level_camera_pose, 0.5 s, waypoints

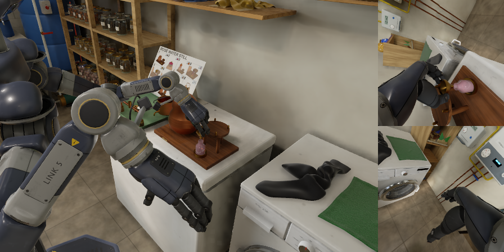R -16 396 339, 4 100 3, 96 -3 -29, 96, tips 15 -12 123, 21 106 124, 4 106 125, -13 107 122, -28 104 102. L 63 569 883, 38 89 24, -55 0 84, 33, tips 15 -21 124, 24 -69 125, 5 -68 125, -10 -43 56, -22 -41 51. Base. Camera 712, 1 53 85, 100 -2 0
R496599335504600503596497471096t500500500i500500500m500500500r500500500l500500500 L516642471538589524445500584033t500500500i500500500m500500500r500500500l500500500 B500500500

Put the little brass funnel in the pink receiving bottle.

L516645470537590525445499584018t502469490i498518495m500514494
